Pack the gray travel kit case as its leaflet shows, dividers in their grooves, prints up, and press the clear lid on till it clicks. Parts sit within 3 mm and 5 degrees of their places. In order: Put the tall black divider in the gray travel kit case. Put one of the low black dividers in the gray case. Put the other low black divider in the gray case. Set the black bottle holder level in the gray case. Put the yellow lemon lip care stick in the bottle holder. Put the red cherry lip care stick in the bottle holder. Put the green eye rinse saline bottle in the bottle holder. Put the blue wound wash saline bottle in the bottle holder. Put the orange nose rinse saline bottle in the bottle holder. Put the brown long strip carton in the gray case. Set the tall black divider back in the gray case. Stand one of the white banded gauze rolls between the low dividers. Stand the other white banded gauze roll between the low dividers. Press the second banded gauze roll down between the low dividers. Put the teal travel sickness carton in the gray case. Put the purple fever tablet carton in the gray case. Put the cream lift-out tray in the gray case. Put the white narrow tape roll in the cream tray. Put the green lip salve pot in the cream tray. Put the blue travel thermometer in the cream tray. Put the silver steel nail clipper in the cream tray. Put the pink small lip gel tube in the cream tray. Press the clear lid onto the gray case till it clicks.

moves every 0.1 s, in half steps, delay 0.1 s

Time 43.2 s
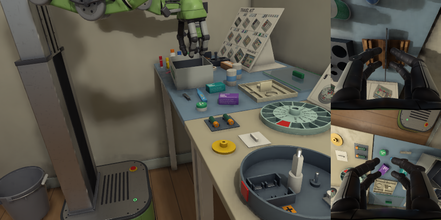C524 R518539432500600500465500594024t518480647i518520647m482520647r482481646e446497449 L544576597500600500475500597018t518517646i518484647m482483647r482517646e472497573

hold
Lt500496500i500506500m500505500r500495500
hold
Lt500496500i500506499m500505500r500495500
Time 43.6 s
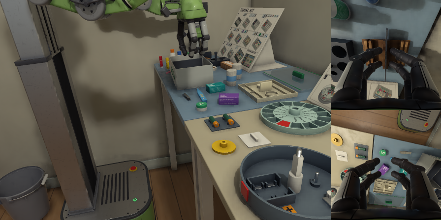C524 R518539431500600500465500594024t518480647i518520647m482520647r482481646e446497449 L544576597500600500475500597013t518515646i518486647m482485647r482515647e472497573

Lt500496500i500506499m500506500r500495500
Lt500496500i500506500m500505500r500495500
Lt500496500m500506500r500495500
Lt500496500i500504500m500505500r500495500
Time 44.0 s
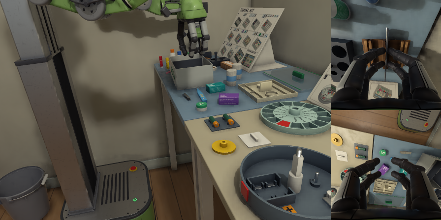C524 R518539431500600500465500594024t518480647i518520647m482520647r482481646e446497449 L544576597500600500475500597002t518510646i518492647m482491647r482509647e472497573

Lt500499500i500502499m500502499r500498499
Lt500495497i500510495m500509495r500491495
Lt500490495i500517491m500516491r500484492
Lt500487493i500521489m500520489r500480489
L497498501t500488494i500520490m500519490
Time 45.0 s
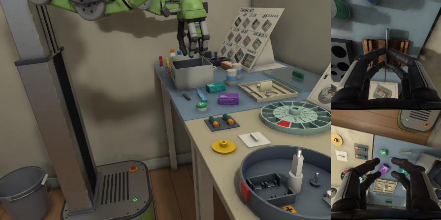C524 R518539431500600500465500594024t518480647i518520647m482520647r482481646e446497449 L544576597500600500475500597000t518508646i518495646m482494646r482507646e472497573

L495428490500502500500e491500492
L491418480500504500500e490498489
L489414465500506500500e492496483
L487416446499506502500
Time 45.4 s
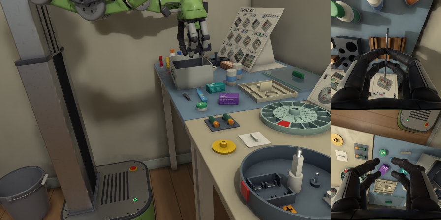C524 R518539432500600500465500594024t518480647i518520647m482520647r482481646e445497449 L543562595501600501476500597000t518508646i518495646m482494646r482507646e469497571

L479438425499506502500
L475462408499504502500
L475484398501504503500
L474494396499504502500
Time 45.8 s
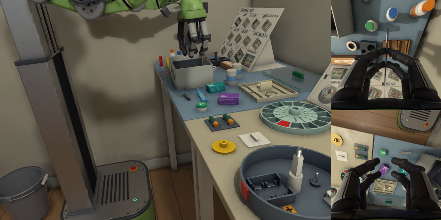C524 R518539431500600500465500594024t518480647i518520647m482520647r482481646e445497449 L540549580501600501480500598000t518508646i518495646m482494646r482507646e464498564

L472500395498504503500
L472500395499504502500
L471500396499504502500
L471500396499504502500
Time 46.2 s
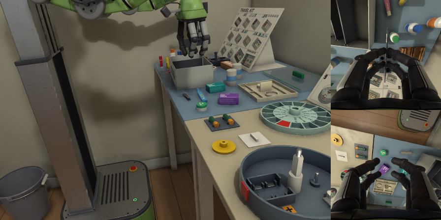C524 R518539431500600500465500594024t518480647i518520647m482520647r482481646e446497449 L535548558501600501483499599000t518508646i518495646m482494646r482507646e458500554

L473500397497504501500
L472500395497506501500
L473498397
L473498397499504502500
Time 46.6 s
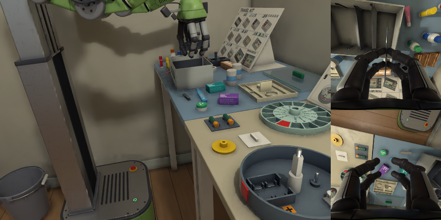C524 R518539431500600500465500594024t518480647i518520647m482520647r482481646e446497449 L529549535501600501487499599000t518508646i518495646m482494646r482507646e454500546

L472500399499504502500e495500463
L473502400498504499500e498502463
L474506403498506499500e499500464
L478510412497506501500e501498465
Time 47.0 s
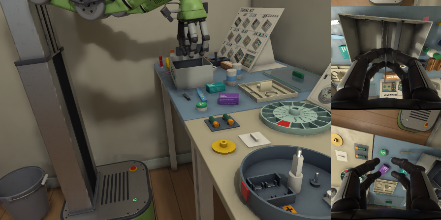C524 R518539431500600500465500594024t518480647i518520647m482520647r482481646e446497449 L524549513501600501489499599000t518508646i518495646m482494646r482507646e452500538

L481516436499506502500
L487516461498506499500
L494510484498504499500
hold
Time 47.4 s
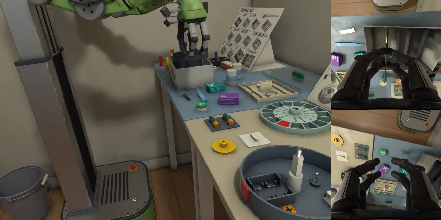C524 R518539431500600500465500594024t518480647i518520647m482520647r482481646e446497449 L520552498500600501494499600000t518508646i518495646m482494646r482507646e452500532

hold
hold
hold
hold
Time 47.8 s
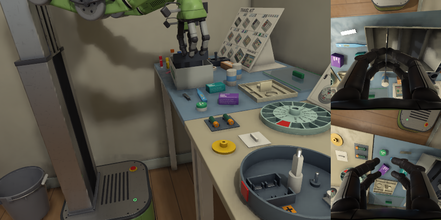C524 R518539431500600500465500594024t518480647i518520647m482520647r482481646e446497449 L520553498500600501494500600000t518508646i518495646m482494646r482507646e452501532

hold
hold
hold
L497500505
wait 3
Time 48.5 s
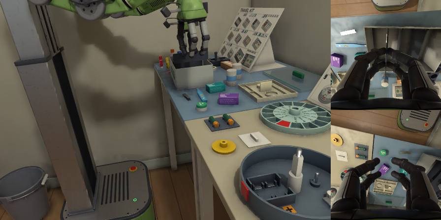C524 R518539431500600500465500594024t518480647i518520647m482520647r482481646e446497449 L520553498500600501494500600000t518508646i518495646m482494646r482507646e452501532

Lt500488494m500518491
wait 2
L499510502
L499522502499500502500
L499534502
L499540502
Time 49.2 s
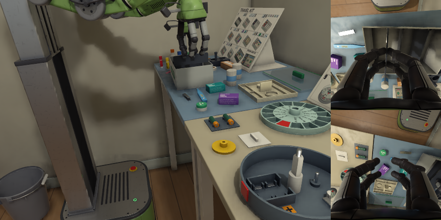C524 R518539431500600500465500594024t518480647i518520647m482520647r482481646e446497449 L520556498500600500494500600000t518508646i518495646m482494646r482507646e452501532

L496542502
L496530502
L496516502
hold
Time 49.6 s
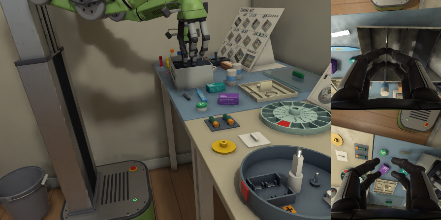C524 R518539431500600500465500594024t518480647i518520647m482520647r482481646e446497449 L520564498499600500494500600000t518508646i518495646m482494646r482507646e452504532

hold
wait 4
L496502502
L496504502501500498500
L496512502
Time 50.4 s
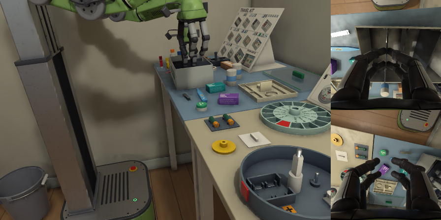C524 R518539431500600500465500594024t518480647i518520647m482520647r482481646e446497449 L520564498500600500494500600000t518508646i518495646m482494646r482507646e451504532

L497522501
L497534501
L496544502
L493554503
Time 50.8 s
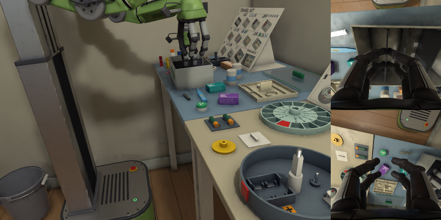C524 R518539431500600500465500594024t518480647i518520647m482520647r482481646e446497449 L521568498500600500494500600000t518508645i518495645m482494646r482507646e452505532

L492564505
L494558506
L493544503
hold
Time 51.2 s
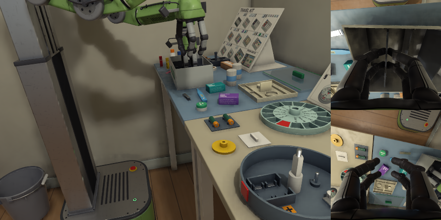C524 R517538432500600500465500594024t518480647i518520647m482520647r482481646e446497449 L521572498502600500494500600000t518508645i518495645m482494645r482507645e452506532

L493534503
hold
L493532503501498498500
L492528502502498494500
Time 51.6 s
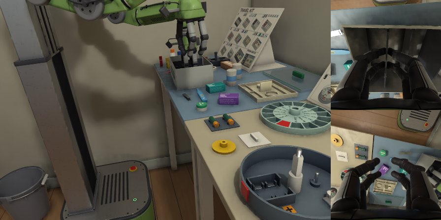C524 R517538431501600500465500594024t518480647i518520647m482520647r482481646e446497449 L521572498502600500494500600000t518508645i518495645m482495645r482507645e452507532

L491524504500500493500
L492520502
L492516502501500498500
L493512503
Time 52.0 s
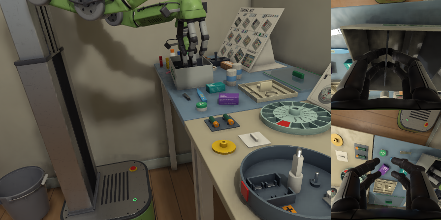C524 R518539431500600500465500594024t518480647i518520647m482520647r482481646e446497449 L521572498507600500494500600000t518508645i518496645m482494646r482508645e448509533

hold
hold
hold
hold
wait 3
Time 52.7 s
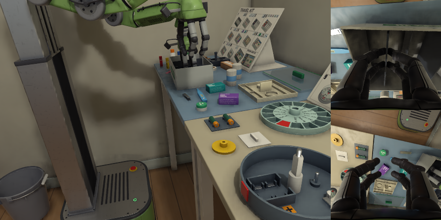C524 R518539431500600500465500594024t518480647i518520647m482520647r482481646e446497449 L521572498507600501494500600000t518508645i518495645m482494646r482507645e448509533

L493504503
L493494503
L494486501t500488495m500519490
L494482501
L494486501
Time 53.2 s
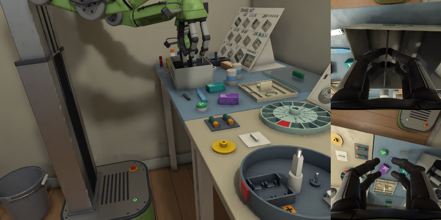C524 R518539431500600500465500594024t518480647i518520647m482520647r482481646e446497449 L520570498507600501494499600000t518509646i518495646m482494646r482507645e447508534

hold
L497498501
hold
hold
hold
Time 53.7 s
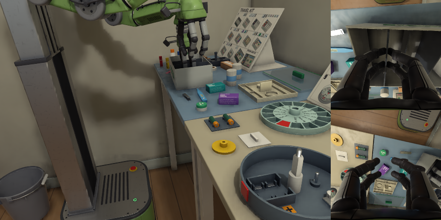C524 R518539431500600500465500594024t518480647i518520647m482520647r482481646e446497449 L520569498507600501494499600000t518509646i518495646m482494646r482507645e447508534

hold
L497494501499496502500
L498494499499494502500
L498502499
L497510501500498500500
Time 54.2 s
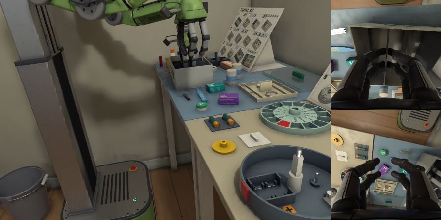C524 R518539431500600500465500594024t518480647i518520647m482520647r482481646e446497449 L520569498506600501492500600000t518509646i518495646m482494646r482507645e448508533

L498514503
L498514503
hold
hold
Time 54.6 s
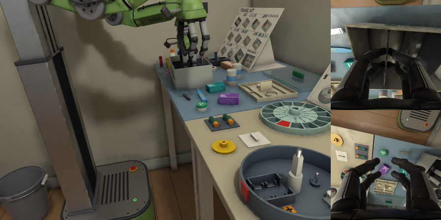C524 R518539431500600500465500594024t518480647i518520647m482520647r482481646e446497449 L520571498506600501491500600000t518509646i518495646m482494646r482507645e448508533

hold
hold
Li500519490r500482492
hold
hold
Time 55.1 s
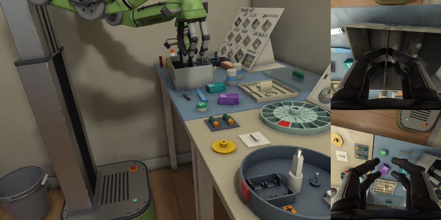C524 R518539431500600500465500594024t518480647i518520647m482520647r482481646e446497449 L520572498506600501491500600000t518509646i518495646m482494646r482507646e448508533

L497512501
L497524501
L499530502
L499528502
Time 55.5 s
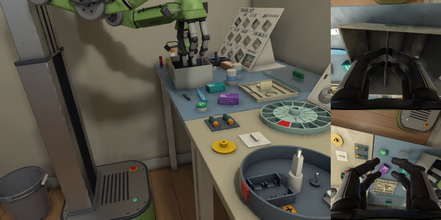C524 R518539431500600500465500594024t518480647i518520647m482520647r482481646e446497449 L520575498506600501491500600000t518509646i518495646m482494646r482507646e448509533

L496524502
L496518502
L497510501
hold
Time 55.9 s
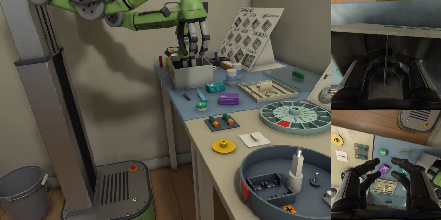C524 R518539431500600500465500594024t518480647i518520647m482520647r482481646e446497449 L520580498506600501491500600000t518509646i518495646m482494646r482507646e448510533

L498500503
hold
Lt500491496i500515493m500514493r500486494
Lt500497499i500505498m500505498r500495498
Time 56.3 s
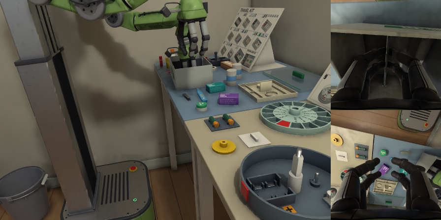C524 R518539431500600501465500594024t518480647i518520647m482520647r482481646e446497449 L520580498506600501491500600000t518509646i518495646m482493646r482507646e448510533

Lt500501500i500499500m500499500r500501500
Lt500501500i500499500m500499500r500501500
L497498501t500502500i500499500m500499500r500502500
Lt500502500i500498500m500498500r500502500
Lt500504499i500497499m500497499r500504499
Lt500502500r500503500
Li500495500m500496500r500503500
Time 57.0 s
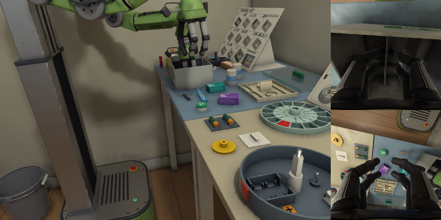C524 R518539431500600500465500594024t518480647i518520647m482520647r482481646e446497449 L520580498506600501491500600005t518512646i518492646m482490647r482511646e448510533

hold
Lt500501501i500496501r500502501
Lt500501500
Lm500499500
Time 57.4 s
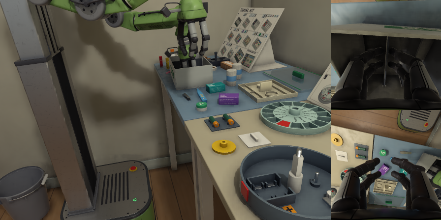C524 R518539431500600500465500594024t518480647i518520647m482520647r482481646e446497449 L520580498506600501491500600012t518514647i518487646m482487646r482514647e448510533

hold
L499496502
L499484502
L499466502
L497442501
L496424502
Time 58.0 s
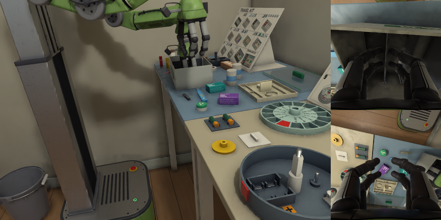C524 R518539431500600500465500594024t518480647i518520647m482520647r482481646e446497449 L520577498506600501491500600013t518514646i518486647m482486646r482514647e448509533

L497416501
L499418502
L499436502
L499458502
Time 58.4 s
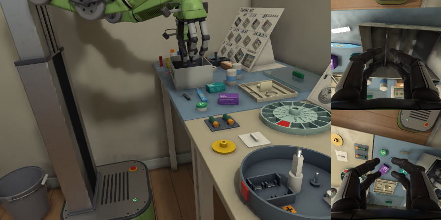C524 R518539431500600501465500594024t518480647i518520647m482520647r482481646e446497449 L520560498507600501491500600013t518514646i518486647m482486646r482514647e448505533

L497480501
hold
L499498502
hold
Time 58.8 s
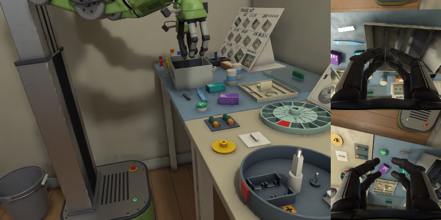C524 R518539431500600500465500594024t518480647i518520647m482520647r482481646e446497449 L520555498506600501491500600013t518514646i518486647m482486646r482514647e448503533

hold
hold
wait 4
L504498512500484500500t500506500i500494500m500494500r500506500
L512498526500466500500t500508500i500492500m500492500r500508500
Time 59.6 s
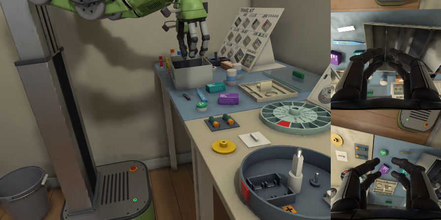C524 R518539431500600500465500594024t518480647i518520647m482520647r482481646e446497449 L520555498506600501489500599013t518515646i518486647m482486646r482514647e449503533

L518498535499452502500
L520500539499444502500
L522498540500442500500i500498500
L522498540500442500500
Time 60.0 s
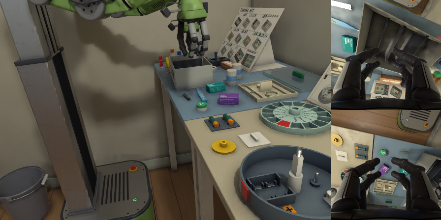C524 R518539431500600500465500594024t518480647i518520647m482520647r482481646e446497449 L525555505504600503454500589028t518522646i518478647m482478646r482522647e451501534

L522498540498444499500
L522498540498444499500
L522500540500444500500
L522498540500442500500
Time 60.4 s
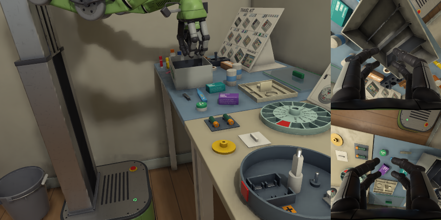C524 R518539431500600500465500594024t518480647i518520647m482520647r482481646e446497449 L530555514503600504421500561029t518522646i518478647m482478646r482522647e455498537

L522498540498442499500
L522498540498444499500
L522498540500444500500
L522498540500444500500
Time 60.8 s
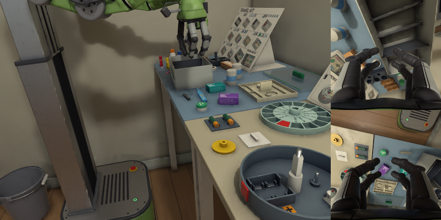C524 R518539431500600500465500594024t518480647i518520647m482520647r482481646e446497449 L535555522501600504402500522029t518522646i518478647m482478646r482522647e459495539

L522498540498444499500
L520498539498442499500
L519500541498442499500
L521498542498444499500
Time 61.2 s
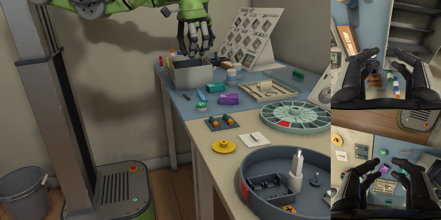C524 R518539431500600500465500594024t518480647i518520647m482520647r482481646e446497449 L540555531499600503402499478029t518522646i518478647m482478646r482522647e464491542

L522498540499444497500
L522498540501444498500
L520498539498442499500
L522496540499442497500
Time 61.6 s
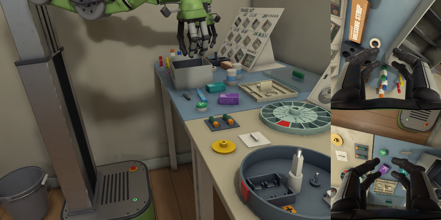C524 R518539431500600500465500594024t518480647i518520647m482520647r482481646e446497449 L545555539498600502420500440029t518522646i518478647m482478646r482522647e469487546

L522498540499444497500
L522498540499444497500
L520498539501444498500
L520498539501444498500
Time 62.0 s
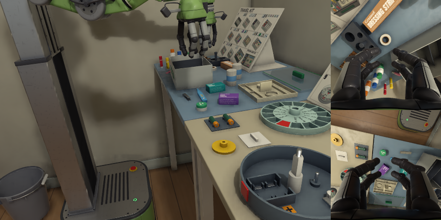C524 R518539431500600500465500594024t518480647i518520647m482520647r482481646e446497449 L551555548499600500453500412029t518522646i518478647m482478646r482522647e474483550

L522498540499442497500
L520498539499444497500
L518498535499448497500
L516498531501456498500
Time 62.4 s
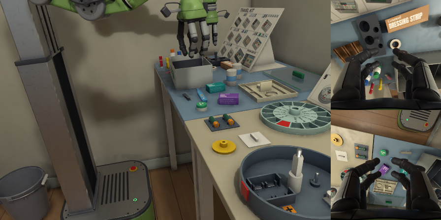C524 R518539431500600500465500594024t518480647i518520647m482520647r482481646e446497449 L556555556499600500494500400029t518522646i518478647m482478646r482522647e479479554

L509498523501470498500
L504496512501482498500
L500498504
hold
